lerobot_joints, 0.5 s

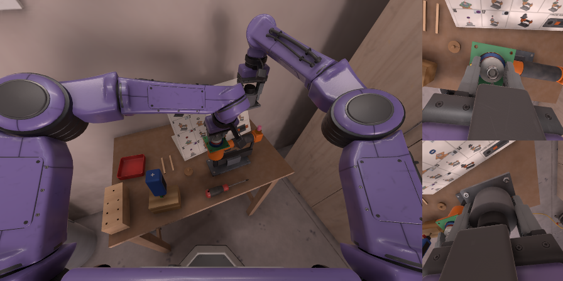R joints 115 10 66 40 -18 -121 57, 643 -144 291, 0 0 -100, 20 -98 0, 65. L joints 123 10 71 93 71 97 -109, 502 -17 223, 35 13 -93, 37 -93 0, 40. Torso joints 710. Base. Head 0 49. Camera 128 0 623, 66 0 -76, 0 -100 0
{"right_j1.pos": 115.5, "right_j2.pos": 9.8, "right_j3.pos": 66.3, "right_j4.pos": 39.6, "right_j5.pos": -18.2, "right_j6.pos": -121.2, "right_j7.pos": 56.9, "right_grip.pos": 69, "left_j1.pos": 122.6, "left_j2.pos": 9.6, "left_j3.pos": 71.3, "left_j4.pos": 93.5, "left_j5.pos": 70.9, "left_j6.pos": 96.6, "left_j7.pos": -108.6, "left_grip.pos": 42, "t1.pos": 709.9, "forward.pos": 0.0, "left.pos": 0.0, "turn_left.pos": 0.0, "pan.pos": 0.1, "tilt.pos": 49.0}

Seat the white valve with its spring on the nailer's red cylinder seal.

{"right_j1.pos": 115.6, "right_j2.pos": 9.9, "right_j3.pos": 66.3, "right_j4.pos": 39.7, "right_j5.pos": -18.2, "right_j6.pos": -121.2, "right_j7.pos": 57.0, "right_grip.pos": 59, "left_j1.pos": 122.9, "left_j2.pos": 9.7, "left_j3.pos": 71.4, "left_j4.pos": 93.5, "left_j5.pos": 71.1, "left_j6.pos": 96.6, "left_j7.pos": -109.3, "left_grip.pos": 62, "t1.pos": 710.0, "forward.pos": 0.0, "left.pos": 0.0, "turn_left.pos": 0.0, "pan.pos": 0.0, "tilt.pos": 49.0}
